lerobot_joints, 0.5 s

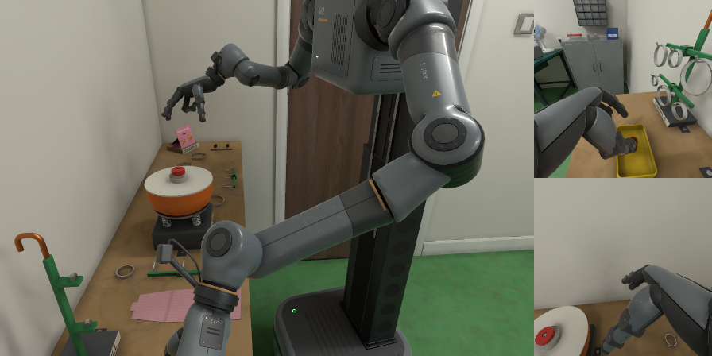R joints -5 47 -28 137 3 -68 98, 495 -175 294, 32 48 -81, 83 -56 0, 96, tips 17 -13 122, 29 106 123, 6 107 125, -13 40 66. L joints 10 56 -40 79 -1 -57 152, 575 529 105, 57 2 -82, 3 -100 -1, 24, tips 16 -18 123, 26 -74 125, 6 -43 73, -13 -40 64. Torso joints 802. Base. Camera 505 837 579, -22 -87 -44, -97 25 0
{"right_j1.pos": -5.4, "right_j2.pos": 47.1, "right_j3.pos": -27.5, "right_j4.pos": 137.5, "right_j5.pos": 3.0, "right_j6.pos": -67.5, "right_j7.pos": 98.2, "right_grip.pos": 100, "right_thumb_x.pos": 17.2, "right_thumb_y.pos": -12.8, "right_thumb_z.pos": 121.9, "right_index_x.pos": 29.1, "right_index_y.pos": 106.3, "right_index_z.pos": 123.4, "right_middle_x.pos": 5.6, "right_middle_y.pos": 107.0, "right_middle_z.pos": 124.9, "right_ring_x.pos": -13.1, "right_ring_y.pos": 40.1, "right_ring_z.pos": 66.4, "left_j1.pos": 9.9, "left_j2.pos": 55.7, "left_j3.pos": -40.0, "left_j4.pos": 78.6, "left_j5.pos": -0.8, "left_j6.pos": -56.8, "left_j7.pos": 151.8, "left_grip.pos": 25, "left_thumb_x.pos": 16.3, "left_thumb_y.pos": -18.3, "left_thumb_z.pos": 123.3, "left_index_x.pos": 26.0, "left_index_y.pos": -74.4, "left_index_z.pos": 124.8, "left_middle_x.pos": 5.6, "left_middle_y.pos": -43.3, "left_middle_z.pos": 73.0, "left_ring_x.pos": -13.2, "left_ring_y.pos": -40.3, "left_ring_z.pos": 64.1, "t1.pos": 802.0, "forward.pos": 0.0, "left.pos": 0.0, "turn_left.pos": 0.0}

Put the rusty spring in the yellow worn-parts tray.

{"right_j1.pos": -5.3, "right_j2.pos": 47.0, "right_j3.pos": -27.6, "right_j4.pos": 137.4, "right_j5.pos": 3.1, "right_j6.pos": -67.6, "right_j7.pos": 98.2, "right_grip.pos": 100, "right_thumb_x.pos": 16.9, "right_thumb_y.pos": -12.3, "right_thumb_z.pos": 121.9, "right_index_x.pos": 28.7, "right_index_y.pos": 105.9, "right_index_z.pos": 123.2, "right_middle_x.pos": 5.6, "right_middle_y.pos": 107.2, "right_middle_z.pos": 124.9, "right_ring_x.pos": -13.3, "right_ring_y.pos": 39.8, "right_ring_z.pos": 66.3, "left_j1.pos": 2.2, "left_j2.pos": 68.0, "left_j3.pos": -33.7, "left_j4.pos": 96.7, "left_j5.pos": 6.2, "left_j6.pos": -63.1, "left_j7.pos": 150.7, "left_grip.pos": 26, "left_thumb_x.pos": 16.4, "left_thumb_y.pos": -18.1, "left_thumb_z.pos": 123.4, "left_index_x.pos": 26.0, "left_index_y.pos": -74.5, "left_index_z.pos": 124.8, "left_middle_x.pos": 5.6, "left_middle_y.pos": -43.8, "left_middle_z.pos": 74.2, "left_ring_x.pos": -13.3, "left_ring_y.pos": -40.2, "left_ring_z.pos": 65.9, "t1.pos": 801.8, "forward.pos": 0.0, "left.pos": 0.0, "turn_left.pos": 0.0}
